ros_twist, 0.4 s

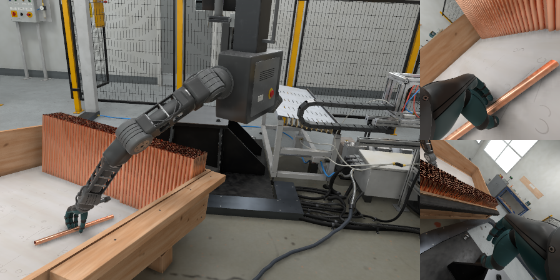R 493 -381 650, 26 3 -97, 66 72 20, 36, tips 15 22 124, 21 72 125, 4 73 125, -12 72 122. L 472 570 254, 1 18 -98, -99 15 2, 36, tips 14 -21 125, 21 -73 125, 4 -71 125, -13 -73 122. Base. Camera -582 1218 1145, 49 -79 -38, -84 -54 4

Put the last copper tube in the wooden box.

right_twist: {linear: {x: 0.000, y: 0.000, z: 0.000}, angular: {x: 0.00, y: 0.00, z: 0.00}}
right_gripper: {position: 0.036}
right_thumb: {thumb_x: 0.000, thumb_y: 0.000, thumb_z: 0.000}
right_index: {index_x: 0.000, index_y: 0.000, index_z: 0.000}
right_middle: {middle_x: 0.000, middle_y: 0.000, middle_z: 0.000}
right_ring: {ring_x: 0.000, ring_y: 0.000, ring_z: 0.000}
left_twist: {linear: {x: -0.001, y: -0.009, z: 0.043}, angular: {x: 0.00, y: 0.00, z: 0.00}}
left_gripper: {position: 0.035}
left_thumb: {thumb_x: 0.000, thumb_y: 0.000, thumb_z: 0.000}
left_index: {index_x: 0.000, index_y: 0.000, index_z: 0.000}
left_middle: {middle_x: 0.000, middle_y: -0.003, middle_z: 0.002}
left_ring: {ring_x: 0.000, ring_y: 0.000, ring_z: 0.000}
cmd_vel: {linear: {x: 0.000, y: 0.000}, angular: {z: 0.000}}
